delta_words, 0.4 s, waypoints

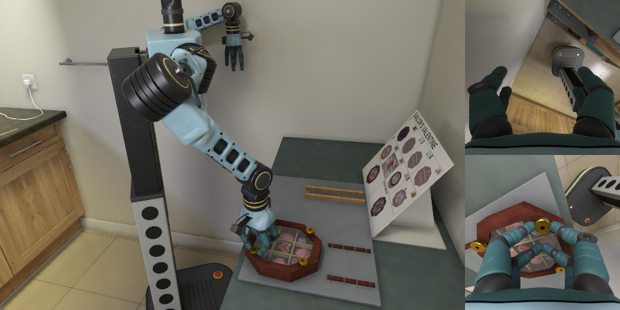R 45 598 672, 5 100 6, -76 0 65, 18, tips 19 -17 131, 19 18 131, -19 6 127, -19 -6 127. L -5 286 1473, 0 100 0, 25 0 -97, 106, tips 19 61 131, 19 -61 131, -19 -61 131, -19 61 131. Base. Camera 662, -2 44 90, 100 4 0

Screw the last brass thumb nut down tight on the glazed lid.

R right 6 up 1 near 17 cw 60 close 15t500515493i500475489m500490494r500510494 L right 0 tipaway 0 open 1t500500500i500500500m500500500r500500500 B500500500
